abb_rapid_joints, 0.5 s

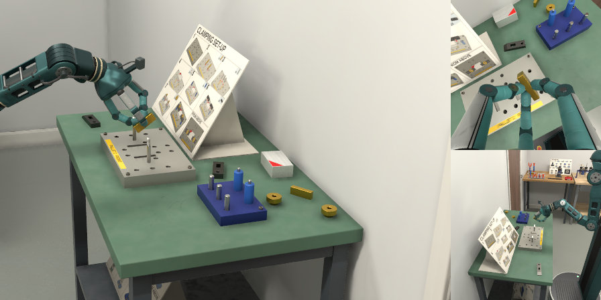R joints 30 -14 134 39 -61 117, 430 -121 150, 54 -24 -81, -80 -44 -41, 9, tips 0 -10 148, 16 9 151, -8 5 148. Torso joints 812. Base. Camera -165 -1744 787, 42 82 -38, 90 -44 3
MoveAbsJ [29.7,-14.3,134.0,38.6,-61.4,117.0], vmax, fine, tool0;
g_MoveTo 8.9;
Set_thumb [0.0,-10.5,147.8];
Set_index [15.9,9.2,151.5];
Set_middle [-8.1,4.7,148.1];
Set_torso [812.5];
Set_base [0.0,0.0,0.0];

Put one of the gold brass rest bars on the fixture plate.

MoveAbsJ [6.2,-2.0,128.2,17.1,-75.7,150.3], vmax, fine, tool0;
g_MoveTo 0.0;
Set_thumb [0.0,-7.5,146.2];
Set_index [-1.1,-0.8,142.5];
Set_middle [0.9,-0.3,142.1];
